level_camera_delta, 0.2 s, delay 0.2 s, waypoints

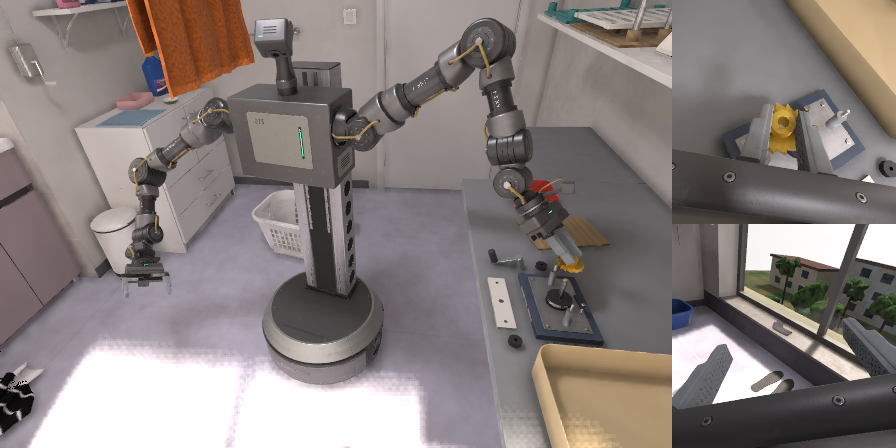R -644 807 879, 48 7 -87, -78 -41 -46, 110. L 491 568 669, 52 62 -59, -75 0 -66, 23. Base. Camera 1514, -4 56 83, 100 7 0

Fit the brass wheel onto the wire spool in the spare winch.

R500500500 L477502464498509499477 B500500500
